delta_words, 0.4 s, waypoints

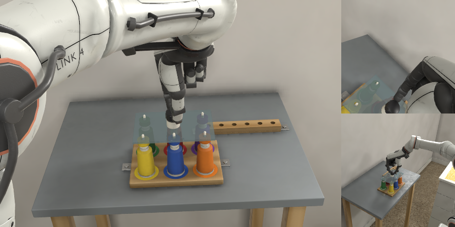R -16 471 726, 0 100 0, -21 0 98, 12, tips 20 43 177, 22 91 179, 10 63 99, -14 59 88, -31 58 79. Camera 627, -3 55 83, 100 5 0

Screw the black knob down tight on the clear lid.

R left 1 tipaway 0 open 4t490498500i510501500m500500499r500500499l500500500
